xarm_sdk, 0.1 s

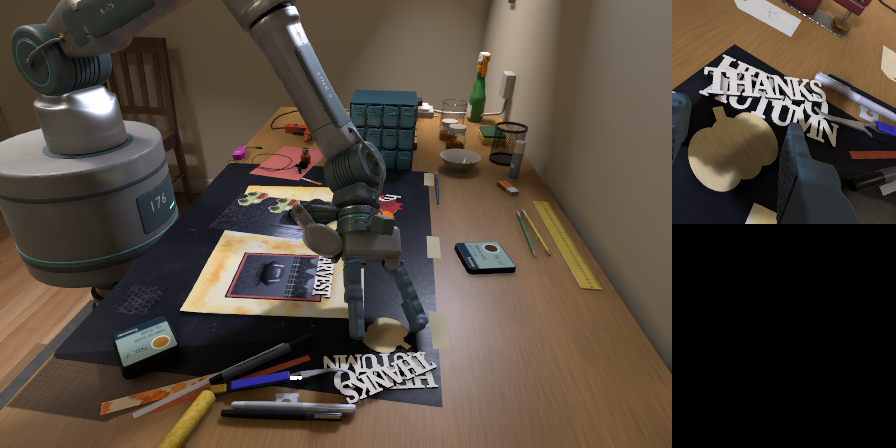R 650 -359 772, 13 -78 -61, -96 -24 10, 71. Camera 673 -793 1196, -12 85 -51, 99 14 0
arm.set_servo_cartesian([649.9, -358.9, 771.9, 170.7, -51.5, -68.5])
arm.set_gripper_position(672)

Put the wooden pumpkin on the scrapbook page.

arm.set_servo_cartesian([649.8, -358.7, 769.3, 170.2, -51.3, -68.0])
arm.set_gripper_position(676)
